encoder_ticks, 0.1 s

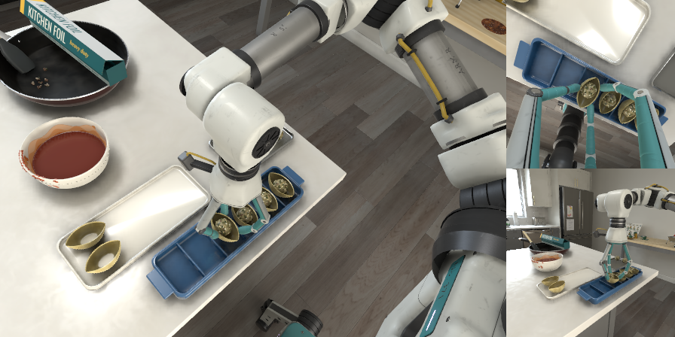R joints 116 25 -104 113 -73 79 2, 387 14 49, 0 -1 -100, -14 -99 1, 44, tips 0 -30 199, 24 13 199, -24 13 199. Torso joints 299. Base. Camera 235 261 656, 27 -51 -81, -77 -62 14
3373,2327,868,3333,1214,2948,2074,44,0,-30,199,24,13,199,-24,13,199,299,0,0,2048

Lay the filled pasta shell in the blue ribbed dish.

3362,2326,856,3337,1199,2933,2069,29,0,-23,198,19,8,198,-20,9,198,299,0,0,2048
